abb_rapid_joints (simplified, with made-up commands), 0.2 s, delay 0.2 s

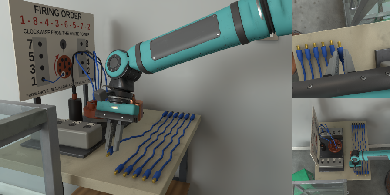R joints 25 9 100 20 72 71, 697 -224 862, 12 29 -95, 97 -23 5, 13. Camera 571 387 1142, 5 -97 -22, -100 -5 0
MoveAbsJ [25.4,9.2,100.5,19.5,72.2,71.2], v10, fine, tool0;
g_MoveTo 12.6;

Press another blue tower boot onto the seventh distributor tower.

MoveAbsJ [22.1,4.2,95.7,4.8,71.8,71.2], v300, fine, tool0;
g_MoveTo 0.3;
